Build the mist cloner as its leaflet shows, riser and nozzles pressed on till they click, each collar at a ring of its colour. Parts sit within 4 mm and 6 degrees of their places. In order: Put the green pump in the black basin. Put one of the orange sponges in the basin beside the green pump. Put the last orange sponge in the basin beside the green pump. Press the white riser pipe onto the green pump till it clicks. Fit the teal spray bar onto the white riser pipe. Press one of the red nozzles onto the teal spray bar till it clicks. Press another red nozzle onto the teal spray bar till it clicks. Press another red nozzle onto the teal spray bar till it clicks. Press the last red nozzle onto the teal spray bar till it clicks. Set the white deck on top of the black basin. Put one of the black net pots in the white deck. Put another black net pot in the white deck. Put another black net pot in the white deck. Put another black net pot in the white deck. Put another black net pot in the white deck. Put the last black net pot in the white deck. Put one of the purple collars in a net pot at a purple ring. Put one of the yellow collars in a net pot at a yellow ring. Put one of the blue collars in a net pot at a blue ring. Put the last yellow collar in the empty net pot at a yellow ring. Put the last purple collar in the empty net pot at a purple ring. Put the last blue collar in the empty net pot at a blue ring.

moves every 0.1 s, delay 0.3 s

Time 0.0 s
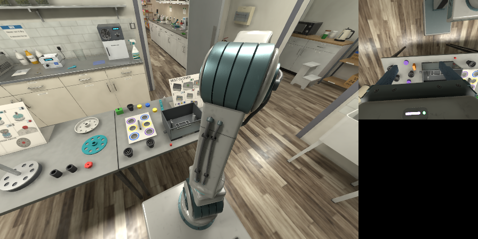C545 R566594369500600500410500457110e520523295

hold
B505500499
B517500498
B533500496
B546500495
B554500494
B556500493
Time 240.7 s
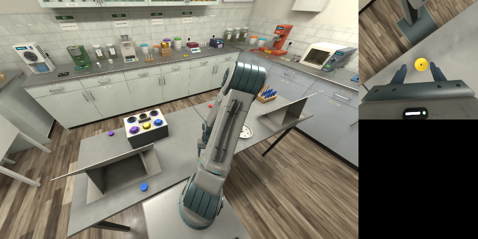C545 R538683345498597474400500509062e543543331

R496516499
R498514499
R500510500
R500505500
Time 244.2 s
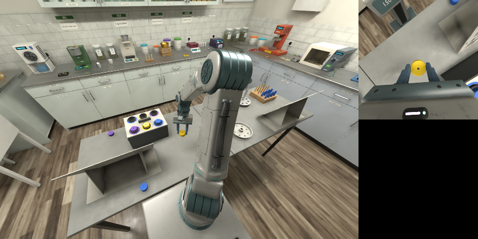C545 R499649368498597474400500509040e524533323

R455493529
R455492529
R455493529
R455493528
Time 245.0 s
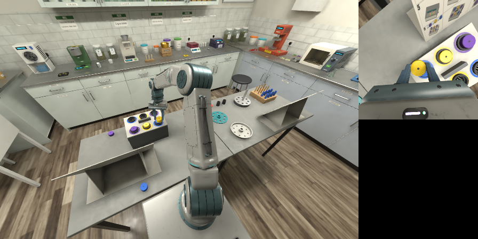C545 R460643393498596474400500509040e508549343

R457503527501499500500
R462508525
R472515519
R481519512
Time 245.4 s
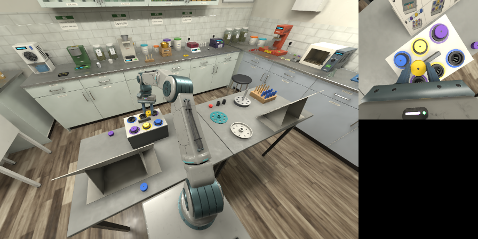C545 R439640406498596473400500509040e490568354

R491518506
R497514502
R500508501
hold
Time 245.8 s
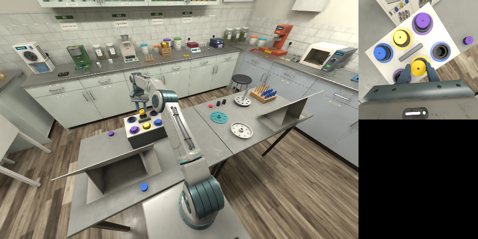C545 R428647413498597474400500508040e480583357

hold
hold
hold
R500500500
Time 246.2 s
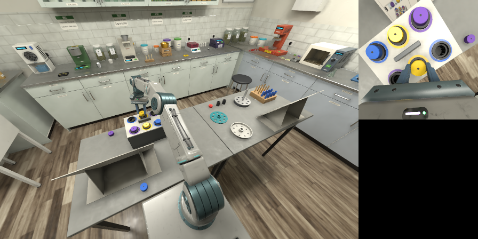C545 R428650414498597474400500508040e480584358

R500502500
R501504500
R501506500
R501506500
R500506500
R500506500
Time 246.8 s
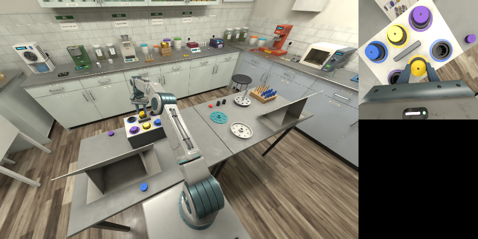C545 R428651414498597474400500508040e480584358

R500506500
R500506500
R500504500
hold
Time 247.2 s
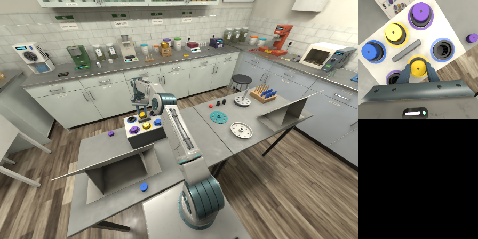C545 R428654414498597474400500508040e480585358

hold
R500500500500500500514
R500500500500500500511
hold
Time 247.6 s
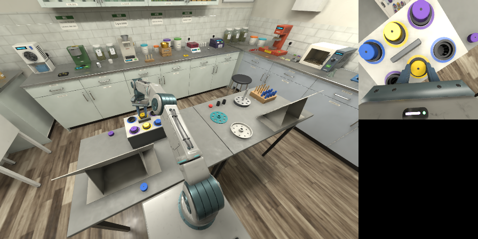C545 R428655414498597474400500508040e480585358

R500495499
R500487500500500500511
R493479498502498500500
R482474496505496500500
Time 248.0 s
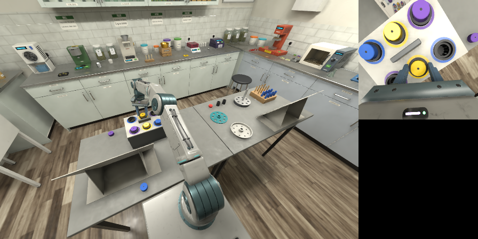C545 R428654414498597474400500508051e480585358

R469477493509494499500
R457487490511493499500
R450496489513491500500e473500484
R448502489514490501500e473501484
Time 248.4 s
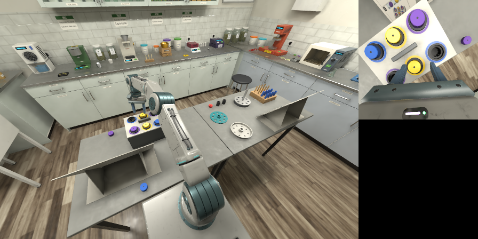C545 R423646413499598479400500504062e478582356

R449506489515490502500
R449508490515490502500
R449510490515489502500
R449513490515489503500
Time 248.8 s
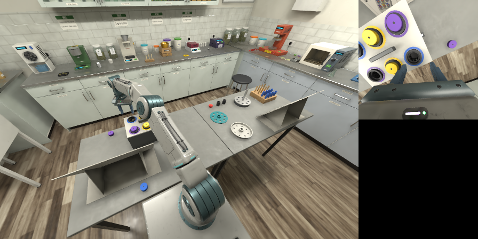C545 R402645408500600498400500491062e467581349

R450518490515489504500
R452522490515490504500
R458530492514490505500
R464538493512491505500
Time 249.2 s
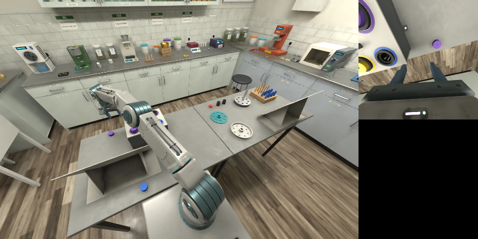C545 R380650404495598519403500476062e455584341

R475542496510492504500
R485544498508494504500
R494541500505496503500
R500534500
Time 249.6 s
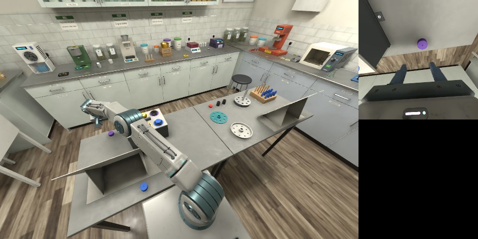C545 R363663400486592536407500462062e446590335

R501526500501500500500
R501518501
R501511500
hold
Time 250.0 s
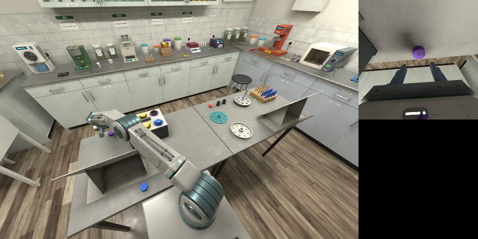C545 R361680400481589541409500458062e443598333

hold
hold
hold
hold
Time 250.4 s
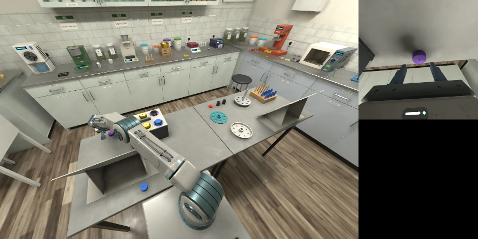C545 R361683400482589541409500458062e443599334

R501499501
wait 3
R498505500
R496510500
R496515500
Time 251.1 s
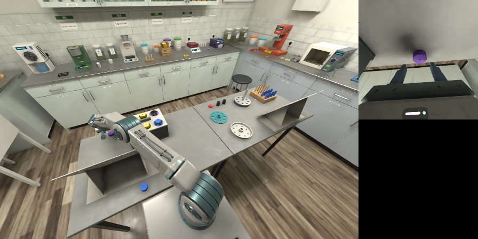C545 R361683400482589541409500458062e443599334

R497515501
R499512500
R500508500
hold
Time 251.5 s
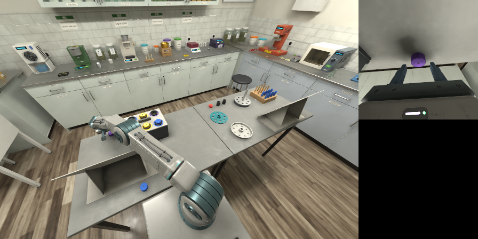C545 R360687400482589541409501458062e442604333

hold
hold
R500500500500500500472
hold
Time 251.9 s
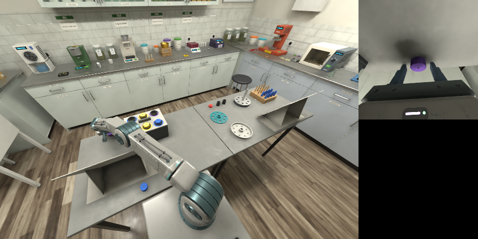C545 R359690400482589541409501458062e441607333

hold
hold
hold
R500500500500500500493
R500500500500500500504
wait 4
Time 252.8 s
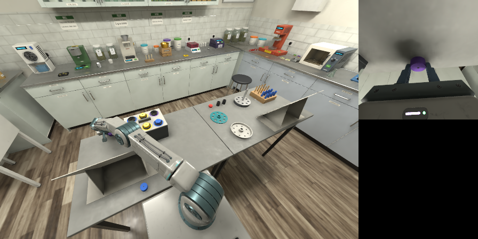C545 R359690400482589541409501458040e441607333

R501491500
R501481500
R501468500e507477502
R503459498e510469503
R512453495e514452500
R522453490e520440497
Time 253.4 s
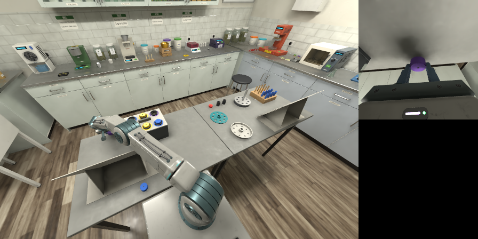C545 R360683400481589542409501458040e442601334

R531457486
R537462485
R543467489499500500500
R547471495
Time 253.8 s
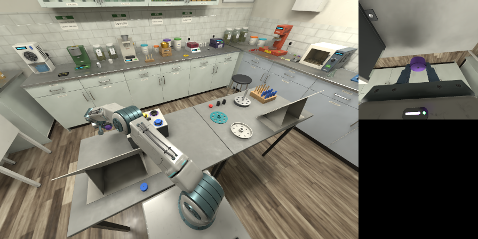C545 R368664396481589542409500458040e450578333

R549476503
R550479509
R550482515
R550484519
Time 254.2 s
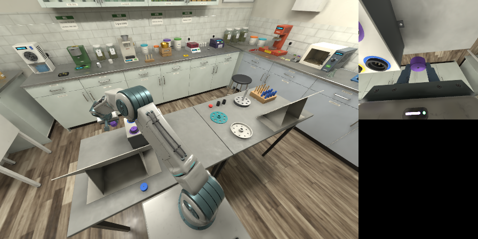C545 R384652394481589542409500458040e460561330

R549487523
R548488525
R548490527500499500500
R547492528e535495512
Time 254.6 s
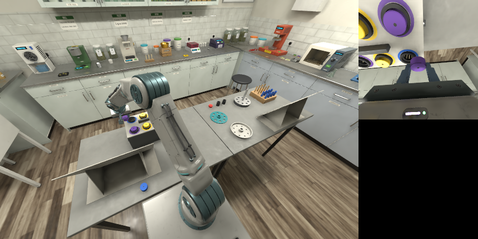C545 R405645400481589541409500458040e475549330

R547494529499500500500
R546497529
R543501528
R539507525
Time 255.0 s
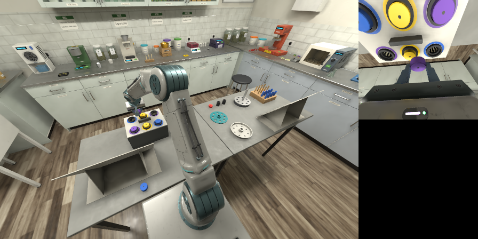C545 R428641413480589541409500458040e493545335

R530515519
R520520512
R510518506
R503514502
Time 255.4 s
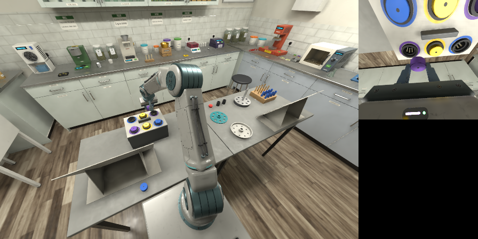C545 R444643424480589540409499458040e502547340

R500508500
hold
hold
hold
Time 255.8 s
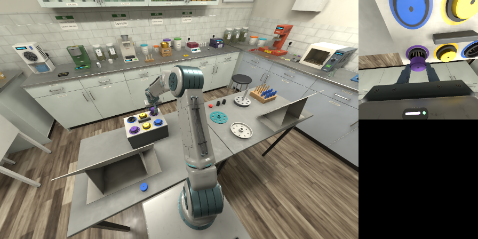C545 R447650425481589540409499458040e502549342

R500501500
R500503500
R501505500
R501506500
R500506500
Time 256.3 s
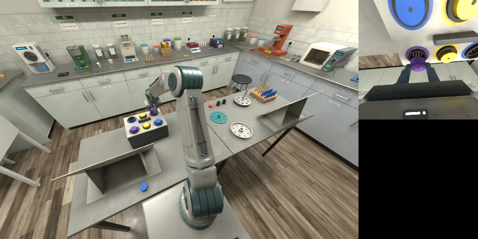C545 R446650425481589540409499458040e502549342

R500506500
R500506500
R500506500
R500505500
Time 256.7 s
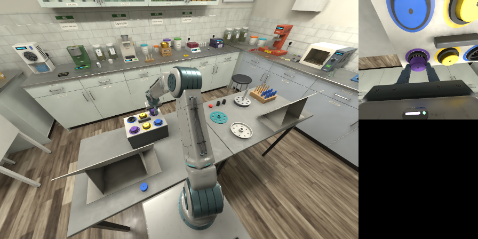C545 R447652425481589540409499458040e502550343

R500504500
hold
R500501500
hold
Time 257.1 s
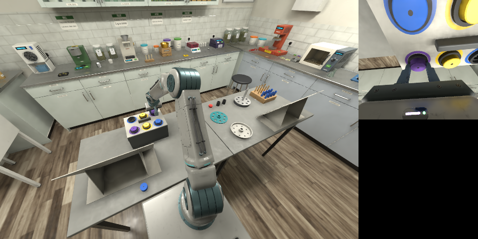C545 R447655425481589541409499458040e501551344

hold
R500501500500500500514
R500501500500500500511
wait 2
R500496500
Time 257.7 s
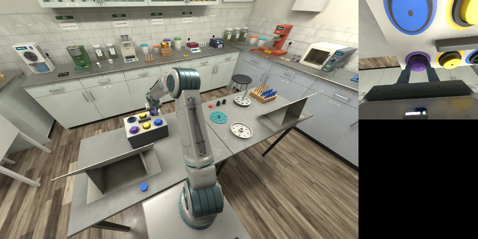C545 R447655425481589541409500458054e500551344

R500488500
R499479493
R498474479500499500505
R496474464498496499500
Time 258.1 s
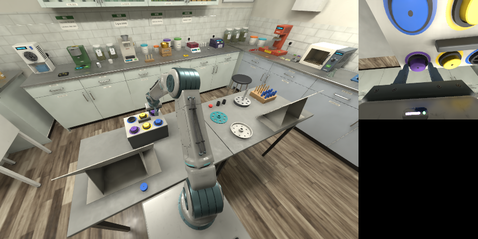C545 R447654425481589541409500458051e501550343

R495477453495489497497
R495482447492483495500e522483482
R495485445490480494500
R495485444490478493500
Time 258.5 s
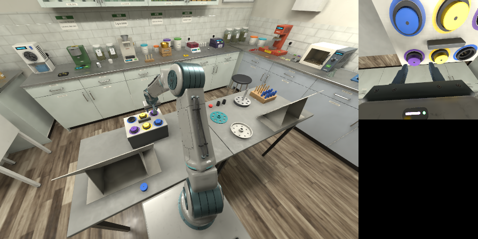C545 R446645417480590539410500456056e503544336

R495485443490476491500
R496485443490474489500
R498484444491473488500
R499484444492472487500
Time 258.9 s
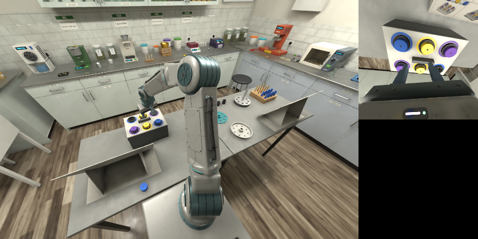C545 R443637391480596520429500430053e511536327

R501483444493471486500
R503482445494471485500
R506482446496470484500e495491481
R508484446498470483500
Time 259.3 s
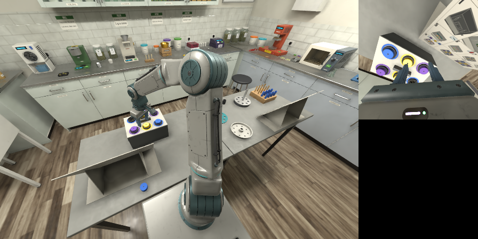C545 R443630368493600504462501408053e511531319

R508487447499470483500
R507490447501471484500
R506493447503471485500
R505496447505472485500
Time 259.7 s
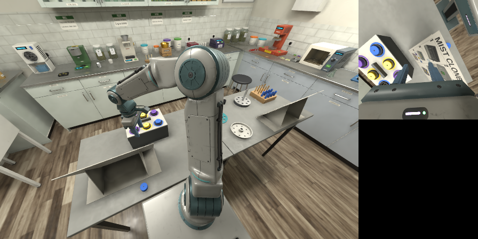C545 R445623345515599501504501400053e508527309

R504499448506473486500
R503507452506475488500
R503519456507477489500
R502531464507478491500
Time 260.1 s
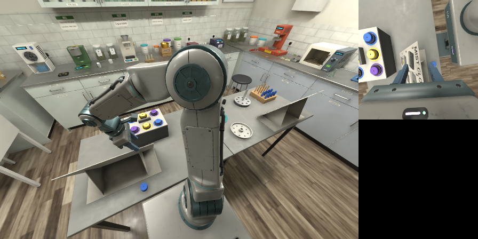C545 R447621325532594515540501408053e505525300

R499543477507479492500e457520531
R499550487506483494500e449527533
R499554495504489496500e448530529
R500554498502495499500e451532523
